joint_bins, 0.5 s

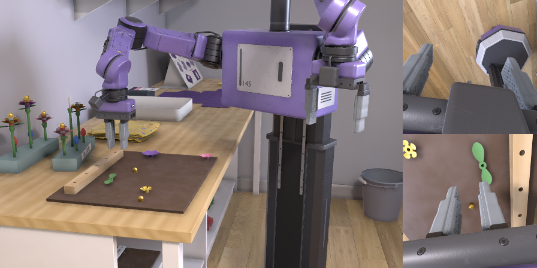R joints 109 36 64 88 79 92 -9, 553 -177 118, -1 -1 -100, 47 -88 0, 26. L joints 155 -13 -36 103 49 -77 -21, 455 402 254, 0 0 -100, 0 -100 0, 94. Torso joints 712. Base. Camera 1353 845 484, -72 -64 -26, -67 74 0

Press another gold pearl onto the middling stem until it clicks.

96 58 135 56 133 120 134 71 128 128 128 128 128 128 128 255 128 128 128 128
